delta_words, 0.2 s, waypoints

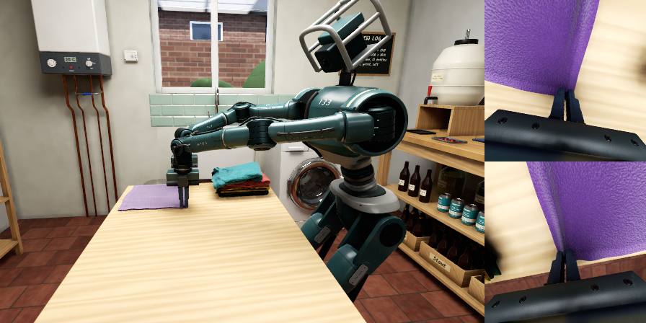R -244 413 1190, -1 100 0, -99 -1 -15, 5. L -206 413 967, -1 100 0, 99 1 14, 6. Base. Camera 1230, 0 26 97, 100 -1 0

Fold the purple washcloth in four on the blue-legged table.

R right 1 up 8 away 1 tipleft 1 open 2 L up 9 near 1 tipleft 1 B500500500
